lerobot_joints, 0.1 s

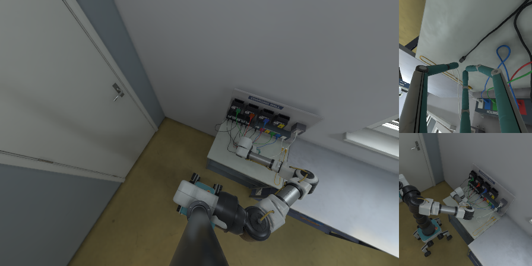R joints 72 42 -111 114 48 -100 68, 501 -291 839, 14 -55 -82, 97 24 1, 14, tips 0 -26 199, 6 4 199, -6 3 200. Torso joints 434. Base. Camera 37 18 1937, 38 18 -91, 41 -91 0
{"j1.pos": 72.3, "j2.pos": 41.6, "j3.pos": -110.7, "j4.pos": 113.9, "j5.pos": 48.5, "j6.pos": -99.6, "j7.pos": 68.3, "grip.pos": 8, "thumb_x.pos": 0.0, "thumb_y.pos": -26.4, "thumb_z.pos": 199.3, "index_x.pos": 6.2, "index_y.pos": 3.6, "index_z.pos": 199.4, "middle_x.pos": -5.9, "middle_y.pos": 3.1, "middle_z.pos": 199.6, "t1.pos": 434.2, "forward.pos": 0.0, "left.pos": 0.0, "turn_left.pos": 0.0}

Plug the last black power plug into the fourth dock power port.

{"j1.pos": 70.3, "j2.pos": 42.8, "j3.pos": -110.3, "j4.pos": 108.0, "j5.pos": 48.8, "j6.pos": -96.4, "j7.pos": 67.6, "grip.pos": 8, "thumb_x.pos": 0.0, "thumb_y.pos": -26.6, "thumb_z.pos": 199.4, "index_x.pos": 5.0, "index_y.pos": 3.3, "index_z.pos": 200.0, "middle_x.pos": -5.9, "middle_y.pos": 3.3, "middle_z.pos": 199.6, "t1.pos": 434.1, "forward.pos": 0.0, "left.pos": -0.1, "turn_left.pos": 0.0}
